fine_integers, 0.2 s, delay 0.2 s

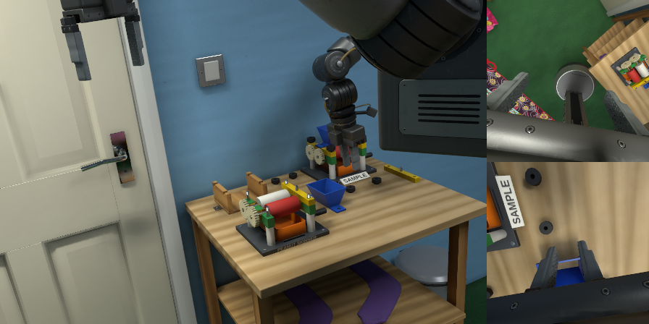R 397 -427 111, -7 -12 -99, -86 52 0, 30. L 556 226 518, 0 0 -100, 0 -100 0, 110. Base. Camera -55 778 611, 53 -78 -34, -84 -52 -12
39700,-42652,11116,14848,-26244,1022,2979,55556,22572,51777,31407,-3,-9,11000,0,0,0

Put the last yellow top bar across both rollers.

35552,-52821,9160,14507,-25608,1573,2979,55555,22545,51799,31410,-5,-1,11000,0,0,-3
